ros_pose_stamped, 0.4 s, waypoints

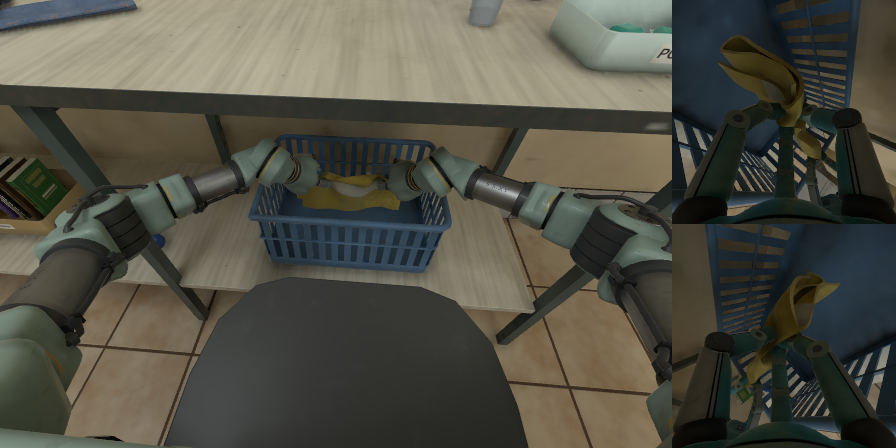R 701 -76 502, 61 33 -73, -79 11 -61, 4, tips 0 -20 144, 0 -2 145, -9 -3 148. L 700 104 504, 61 -32 -72, 78 12 61, 10, tips 0 20 145, 10 0 144, -9 -2 144. Base. Head 5 50. Camera 102 7 1052, 64 6 -77, 9 -100 0
right_pose: {position: {x: 0.7013, y: -0.0758, z: 0.5023}, orientation: {x: -0.659, y: 0.654, z: -0.108, w: 0.354}}
right_gripper: {position: 0.0045}
right_thumb: {thumb_x: 0.0000, thumb_y: -0.0195, thumb_z: 0.1439}
right_index: {index_x: 0.0003, index_y: -0.0021, index_z: 0.1448}
right_middle: {middle_x: -0.0086, middle_y: -0.0032, middle_z: 0.1476}
left_pose: {position: {x: 0.7003, y: 0.1039, z: 0.5044}, orientation: {x: 0.656, y: 0.657, z: 0.110, w: 0.355}}
left_gripper: {position: 0.0103}
left_thumb: {thumb_x: 0.0000, thumb_y: 0.0199, thumb_z: 0.1450}
left_index: {index_x: 0.0100, index_y: -0.0003, index_z: 0.1437}
left_middle: {middle_x: -0.0093, middle_y: -0.0020, middle_z: 0.1437}
base: {forward: 0.0000, left: 0.0000, turn_left: 0.000}
head: {pan: 0.086, tilt: 0.873}

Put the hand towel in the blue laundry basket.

right_pose: {position: {x: 0.7013, y: -0.0759, z: 0.5025}, orientation: {x: -0.659, y: 0.654, z: -0.109, w: 0.354}}
right_gripper: {position: 0.0354}
right_thumb: {thumb_x: 0.0000, thumb_y: 0.0041, thumb_z: 0.1299}
right_index: {index_x: -0.0319, index_y: -0.0183, index_z: 0.1114}
right_middle: {middle_x: 0.0320, middle_y: -0.0185, middle_z: 0.1094}
left_pose: {position: {x: 0.7003, y: 0.1040, z: 0.5046}, orientation: {x: 0.656, y: 0.657, z: 0.110, w: 0.355}}
left_gripper: {position: 0.0219}
left_thumb: {thumb_x: 0.0000, thumb_y: -0.0055, thumb_z: 0.1301}
left_index: {index_x: -0.0239, index_y: 0.0142, index_z: 0.1162}
left_middle: {middle_x: 0.0205, middle_y: 0.0117, middle_z: 0.1185}
base: {forward: 0.0001, left: 0.0002, turn_left: 0.000}
